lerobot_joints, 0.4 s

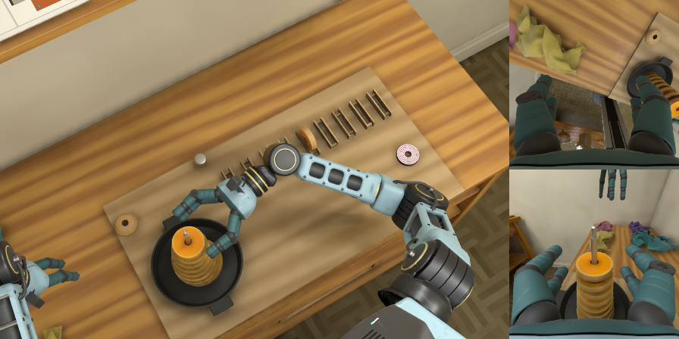R joints 16 39 -18 108 112 -58 27, 478 -77 220, 19 97 -14, 98 -20 0, 87, tips 19 -52 131, 19 52 131, -19 49 132, -19 -49 132. L joints 108 25 -98 54 -77 99 -61, 596 204 293, 0 0 -100, 0 -100 0, 112, tips 19 66 131, 19 -66 131, -19 -66 131, -19 66 131. Torso joints 734. Base. Camera 145 127 1408, 25 -29 -92, -78 -62 -2
{"right_j1.pos": 16.4, "right_j2.pos": 39.3, "right_j3.pos": -17.8, "right_j4.pos": 107.5, "right_j5.pos": 112.2, "right_j6.pos": -58.2, "right_j7.pos": 26.7, "right_grip.pos": 78, "right_thumb_x.pos": 18.6, "right_thumb_y.pos": -51.9, "right_thumb_z.pos": 131.2, "right_index_x.pos": 18.6, "right_index_y.pos": 51.7, "right_index_z.pos": 131.4, "right_middle_x.pos": -18.6, "right_middle_y.pos": 49.1, "right_middle_z.pos": 131.8, "right_ring_x.pos": -18.6, "right_ring_y.pos": -49.3, "right_ring_z.pos": 132.1, "left_j1.pos": 108.1, "left_j2.pos": 24.7, "left_j3.pos": -98.0, "left_j4.pos": 53.9, "left_j5.pos": -76.5, "left_j6.pos": 99.3, "left_j7.pos": -60.7, "left_grip.pos": 100, "left_thumb_x.pos": 18.6, "left_thumb_y.pos": 66.1, "left_thumb_z.pos": 131.0, "left_index_x.pos": 18.6, "left_index_y.pos": -66.1, "left_index_z.pos": 131.0, "left_middle_x.pos": -18.6, "left_middle_y.pos": -66.1, "left_middle_z.pos": 131.0, "left_ring_x.pos": -18.6, "left_ring_y.pos": 66.1, "left_ring_z.pos": 131.0, "t1.pos": 733.9, "forward.pos": 0.0, "left.pos": 0.0, "turn_left.pos": 0.0}

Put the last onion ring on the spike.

{"right_j1.pos": 6.3, "right_j2.pos": 48.2, "right_j3.pos": -3.8, "right_j4.pos": 109.1, "right_j5.pos": 123.0, "right_j6.pos": -65.0, "right_j7.pos": 22.3, "right_grip.pos": 79, "right_thumb_x.pos": 18.6, "right_thumb_y.pos": -52.1, "right_thumb_z.pos": 131.1, "right_index_x.pos": 18.6, "right_index_y.pos": 52.1, "right_index_z.pos": 131.3, "right_middle_x.pos": -18.6, "right_middle_y.pos": 52.0, "right_middle_z.pos": 131.5, "right_ring_x.pos": -18.6, "right_ring_y.pos": -51.5, "right_ring_z.pos": 131.9, "left_j1.pos": 108.1, "left_j2.pos": 24.7, "left_j3.pos": -98.0, "left_j4.pos": 54.0, "left_j5.pos": -76.5, "left_j6.pos": 99.4, "left_j7.pos": -60.7, "left_grip.pos": 100, "left_thumb_x.pos": 18.6, "left_thumb_y.pos": 66.1, "left_thumb_z.pos": 131.0, "left_index_x.pos": 18.6, "left_index_y.pos": -66.1, "left_index_z.pos": 131.0, "left_middle_x.pos": -18.6, "left_middle_y.pos": -66.1, "left_middle_z.pos": 131.0, "left_ring_x.pos": -18.6, "left_ring_y.pos": 66.1, "left_ring_z.pos": 131.0, "t1.pos": 733.7, "forward.pos": 0.0, "left.pos": 0.0, "turn_left.pos": 0.0}
